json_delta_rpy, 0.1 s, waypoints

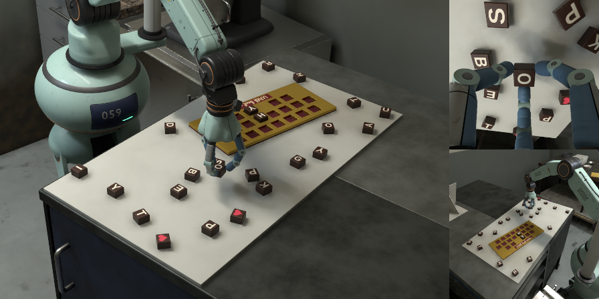R 610 25 992, 0 0 -100, 100 4 0, 30, tips 0 -23 147, 21 12 146, -19 11 146. Base. Camera 1744 -713 1962, -69 46 -56, 54 84 3

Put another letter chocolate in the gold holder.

{"arm": {"position": {"x": -83.6, "y": 77.2, "z": 10.6}, "rotation": {"roll": 0.4, "pitch": 0.5, "yaw": -9.7}, "grip": 0.11, "thumb": {"thumb_x": 0.0, "thumb_y": 3.8, "thumb_z": -1.7}, "index": {"index_x": -3.7, "index_y": -3.4, "index_z": -1.6}, "middle": {"middle_x": 2.8, "middle_y": -1.3, "middle_z": -1.2}}, "base": {"forward": 0.1, "left": 0.5, "turn_left": 0.0}}
